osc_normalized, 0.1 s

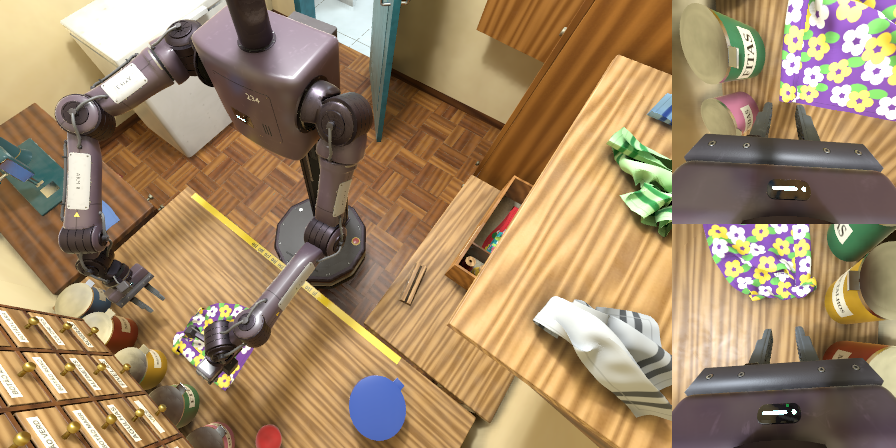R 646 -94 949, 12 45 -88, 99 -1 14, 32. L 678 196 945, 43 -7 -90, -90 0 -43, 33. Base. Camera 481 486 1879, -33 -25 -91, -54 84 -4

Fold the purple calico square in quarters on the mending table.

[0.000, 0.000, 0.000, 0.000, 0.000, 0.000, 0.41, -0.122, 0.006, -0.010, -0.002, 0.031, 0.024, 0.40, 0.000, 0.000, 0.000]
